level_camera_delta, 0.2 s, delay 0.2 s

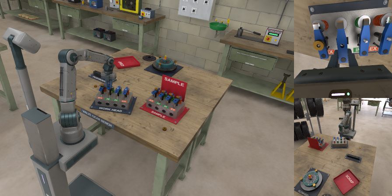R -249 910 1525, 0 100 -1, 99 0 -15, 24. Base. Camera 2050, 3 55 83, 100 -6 0

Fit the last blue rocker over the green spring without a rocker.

R500507500500500500490 B500500500
